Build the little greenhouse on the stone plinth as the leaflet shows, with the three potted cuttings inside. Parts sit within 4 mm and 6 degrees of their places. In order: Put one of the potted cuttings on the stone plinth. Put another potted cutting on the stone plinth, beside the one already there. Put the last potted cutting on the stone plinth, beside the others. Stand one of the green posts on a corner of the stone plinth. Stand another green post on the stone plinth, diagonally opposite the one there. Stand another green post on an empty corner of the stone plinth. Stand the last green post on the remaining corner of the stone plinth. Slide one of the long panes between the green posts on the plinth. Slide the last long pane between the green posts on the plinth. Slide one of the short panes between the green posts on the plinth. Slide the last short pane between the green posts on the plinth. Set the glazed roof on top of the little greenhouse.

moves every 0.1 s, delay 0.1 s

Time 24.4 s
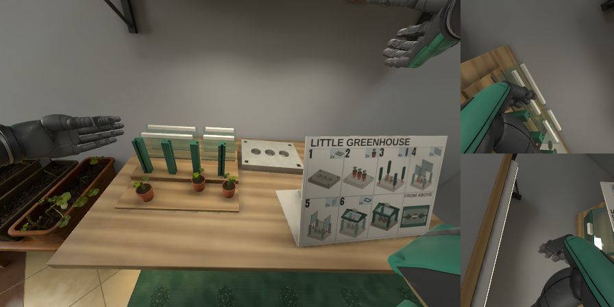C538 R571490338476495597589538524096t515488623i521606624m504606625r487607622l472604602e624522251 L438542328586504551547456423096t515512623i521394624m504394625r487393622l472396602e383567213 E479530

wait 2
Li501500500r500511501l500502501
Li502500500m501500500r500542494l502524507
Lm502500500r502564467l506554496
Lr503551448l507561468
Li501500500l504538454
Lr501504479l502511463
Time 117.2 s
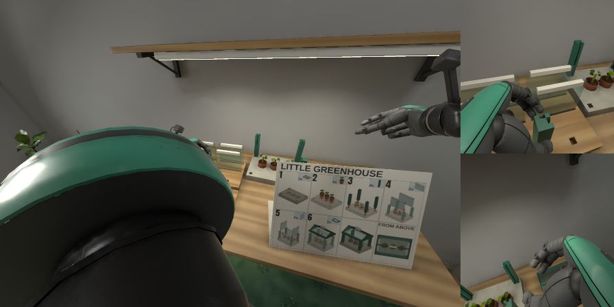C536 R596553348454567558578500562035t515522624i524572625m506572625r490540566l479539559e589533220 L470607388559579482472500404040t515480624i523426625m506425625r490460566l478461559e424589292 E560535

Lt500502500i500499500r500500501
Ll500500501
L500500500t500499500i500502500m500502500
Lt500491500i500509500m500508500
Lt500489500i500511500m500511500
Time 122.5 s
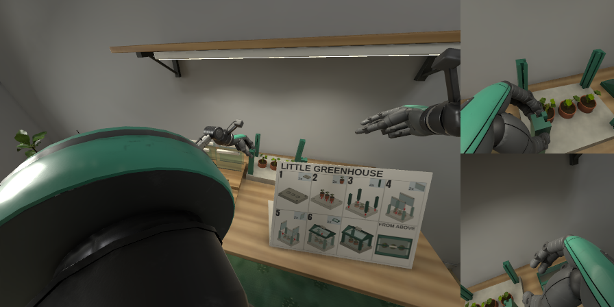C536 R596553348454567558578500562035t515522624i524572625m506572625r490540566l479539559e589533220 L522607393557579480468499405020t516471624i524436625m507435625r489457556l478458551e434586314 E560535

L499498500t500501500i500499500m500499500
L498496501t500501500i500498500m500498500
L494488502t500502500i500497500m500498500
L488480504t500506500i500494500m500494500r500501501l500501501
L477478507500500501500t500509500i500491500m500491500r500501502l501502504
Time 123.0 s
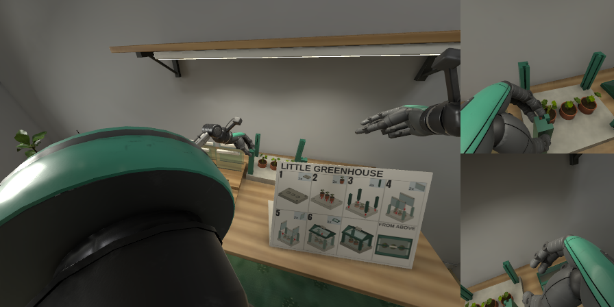C536 R596553348454567558578500562035t515522624i524572625m506572625r490540566l479539559e589533220 L519602393557579480468499405028t515474624i524432625m507432625r489457556l478458551e433585315 E560535

L467482509500500502500t500508500r500502506
L457490512501499502500m500495500r500501504l501502505
L451496514501499503500i500498500r500501507l500500503
L448499515501499503500l500500503
L448499515501499503500t500501500r500501503
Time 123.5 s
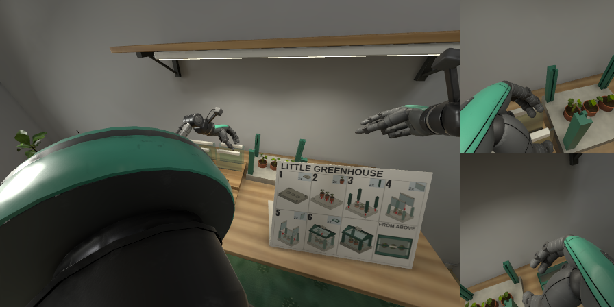C536 R596553348454567558578500562035t515522624i524572625m506572625r490540566l479539559e589533220 L497597400554582482469499405043t515482624i524424625m507424625r490459564l478460557e429583313 E560535

L448499515501499503500r500500502
L448499515501499504500l501500501
L448499515501499504500
L449498515501500504500e492487505
L448498515501499504500l500501501
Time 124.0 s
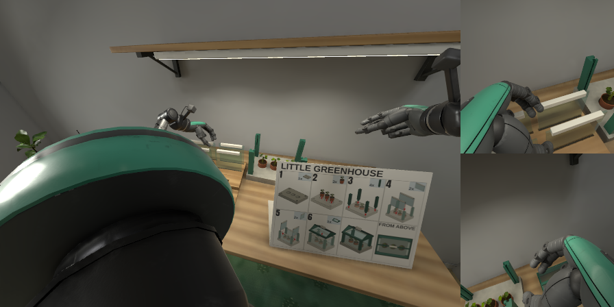C536 R596553348454567558578500562035t515522624i524572625m506572625r490540566l479539559e589533220 L469596409550585484470499404044t515483624i524424625m507424625r490459566l479460559e425578314 E560535

L448499514501499503500
L450500514501499503500
L455501513501499503500
L471508508501499503500
L488515503
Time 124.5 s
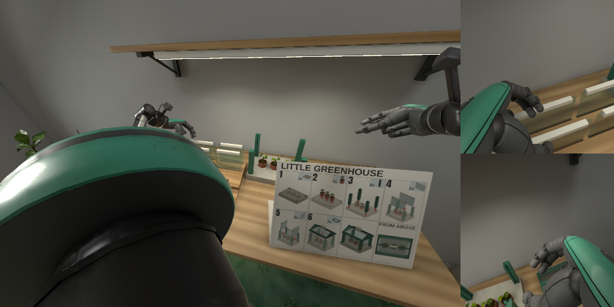C536 R595553348454567558578500562035t515522624i524572625m506572625r490540566l479539559e589533220 L445597416546588486472500404044t515483624i524424625m507424625r490459566l478461560e424572318 E560535

L498512501
hold
L500500500
hold
hold
Le505505501
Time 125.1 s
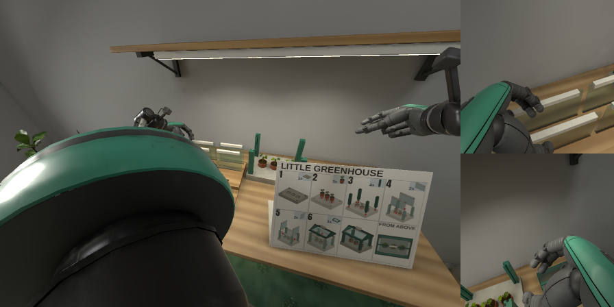C536 R595553348454567558578500562035t515522624i524572625m506572625r490540566l479539559e589533220 L444601416545588487472500404044t515483624i524424625m507424625r490459566l478461560e425573318 E560535

L500499500e512510504
Le517513506
Le519512507
Le519511507
Le518509508
